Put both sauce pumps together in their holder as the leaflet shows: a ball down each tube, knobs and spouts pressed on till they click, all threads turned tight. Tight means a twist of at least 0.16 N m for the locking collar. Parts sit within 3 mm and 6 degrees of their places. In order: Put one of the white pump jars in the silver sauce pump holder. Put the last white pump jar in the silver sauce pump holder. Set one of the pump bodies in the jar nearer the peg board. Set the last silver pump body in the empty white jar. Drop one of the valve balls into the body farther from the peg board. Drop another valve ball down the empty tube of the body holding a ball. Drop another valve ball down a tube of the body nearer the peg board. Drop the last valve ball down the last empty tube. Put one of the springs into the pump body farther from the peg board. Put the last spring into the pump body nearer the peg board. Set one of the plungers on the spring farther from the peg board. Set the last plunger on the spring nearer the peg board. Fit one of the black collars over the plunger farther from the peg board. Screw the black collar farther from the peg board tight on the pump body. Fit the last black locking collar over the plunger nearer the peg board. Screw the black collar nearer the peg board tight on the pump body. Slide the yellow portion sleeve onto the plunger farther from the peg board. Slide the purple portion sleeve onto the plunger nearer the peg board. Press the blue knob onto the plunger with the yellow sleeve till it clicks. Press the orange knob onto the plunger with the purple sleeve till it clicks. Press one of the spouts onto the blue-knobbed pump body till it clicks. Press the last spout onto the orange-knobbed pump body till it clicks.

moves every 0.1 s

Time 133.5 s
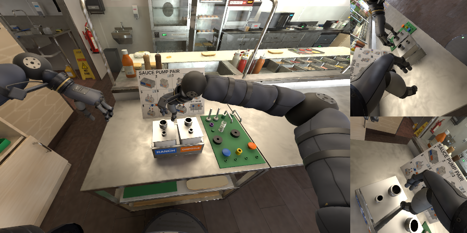C544 R496587343499600502434498575039t515520624i524573626m506574626r490541561l478539556e592548306 L426579331501600500400501496044t515483624i523424626m506423625r490460566l479461559e368546265

R550506511e538505480
R550508511r500500502e536506479
R549507511t500501500l500500501
R549508511r500499501
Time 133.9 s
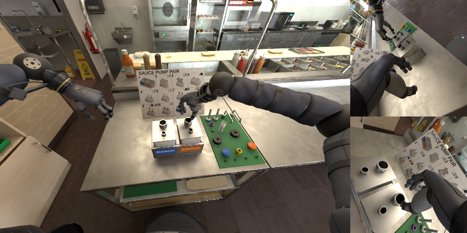C544 R518590348499600502433498575038t515520625i524573626m506573625r490541565l479539559e608550296 L426579331500600500400500496044t515483624i523424626m506423625r490460566l479461559e367546265

R549510511499501499500r500499501
R549512510
R548513510
R548514511e520504477
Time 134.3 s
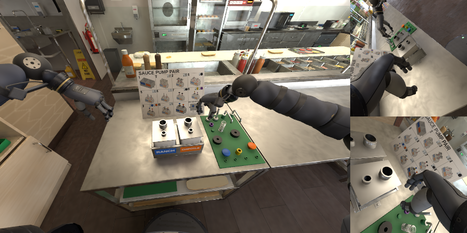C544 R540595352500600501434499575038t515520625i524573626m506573625r490540566l479539560e619554285 L426578331500600500400500496044t515483624i523424626m506423625r490460566l479461559e367546265

R548513511e516503480
R549513511e514504481
R547514510499500500500e511505484
R539518509e508506487
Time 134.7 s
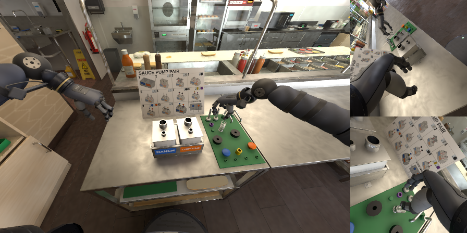C544 R561601357500600500434500575038t515520625i524573626m506573625r490540566l479539560e626555276 L426578331500600500400500496044t515483624i523424626m506423625r490460566l479461559e367546265

R528523506
R516522503
R506519501
R501511501
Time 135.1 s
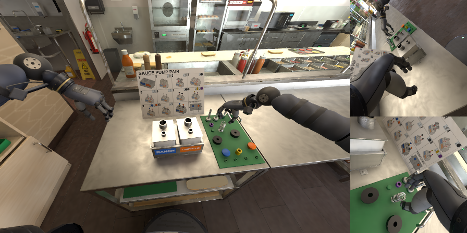C544 R570611359500600500434500575038t515520625i524573626m506573625r490540566l479539560e627559274 L426579331500600500400500496044t515483624i523424626m506423625r490460566l479461559e367546265

hold
hold
R500499499
R500501499
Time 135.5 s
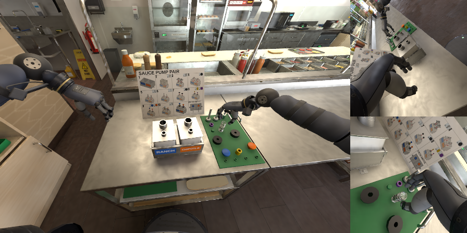C544 R570612359500600500434500575038t515520625i524573626m506573625r490540566l479539560e627560274 L426579331500600500400500496044t515483624i523424626m506423625r490460566l479461559e367546265

R500507500
R500513500
R500515500
R500514500
